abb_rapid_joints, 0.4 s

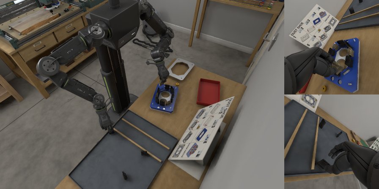R joints 60 96 -113 118 5 -41 108, 324 -472 938, 0 0 -100, 86 -51 0, 30, tips 13 18 105, 20 60 105, 5 61 106, -8 34 56, -18 33 50. L joints 30 30 -69 121 12 -77 49, 394 8 969, 0 0 -100, -89 45 0, 5, tips 13 -28 104, 20 -47 105, 5 -45 106, -8 -34 49, -18 -33 45. Torso joints 884. Base. Camera 823 -736 1873, -41 48 -78, 80 59 -5
T_ROB_R: MoveAbsJ [59.6,95.7,-112.5,118.1,5.4,-41.0,108.0], vmax, fine, tool0;
T_ROB_R: g_MoveTo 30.0;
T_ROB_R: Set_thumb [12.7,17.9,104.8];
T_ROB_R: Set_index [19.8,60.2,105.1];
T_ROB_R: Set_middle [5.4,60.7,105.5];
T_ROB_R: Set_ring [-8.4,33.8,55.6];
T_ROB_R: Set_little [-18.2,33.3,50.0];
T_ROB_L: MoveAbsJ [30.5,30.0,-68.5,121.2,12.1,-76.8,49.4], vmax, fine, tool0;
T_ROB_L: g_MoveTo 5.3;
T_ROB_L: Set_thumb [12.9,-28.1,104.4];
T_ROB_L: Set_index [19.7,-46.5,105.1];
T_ROB_L: Set_middle [4.6,-45.4,105.5];
T_ROB_L: Set_ring [-7.9,-33.7,49.3];
T_ROB_L: Set_little [-17.7,-33.4,44.5];
Set_torso [884.4];
Set_base [0.0,0.0,0.0];

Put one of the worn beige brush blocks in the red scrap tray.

T_ROB_R: MoveAbsJ [59.6,95.7,-112.5,118.1,5.4,-41.1,107.9], vmax, fine, tool0;
T_ROB_R: Set_thumb [12.9,18.0,105.0];
T_ROB_R: Set_index [19.8,60.4,105.1];
T_ROB_R: Set_middle [5.4,60.9,105.6];
T_ROB_R: Set_ring [-8.5,33.6,56.1];
T_ROB_R: Set_little [-17.8,33.5,50.1];
T_ROB_L: MoveAbsJ [31.7,30.6,-66.3,118.1,13.4,-75.1,49.4], vmax, fine, tool0;
T_ROB_L: g_MoveTo 0.0;
T_ROB_L: Set_thumb [13.9,-37.1,101.4];
T_ROB_L: Set_index [19.4,-43.4,104.0];
T_ROB_L: Set_middle [4.9,-41.4,103.5];
T_ROB_L: Set_ring [-8.0,-34.2,48.4];
T_ROB_L: Set_little [-17.7,-34.4,43.3];
Set_base [0.0,-0.1,0.0];
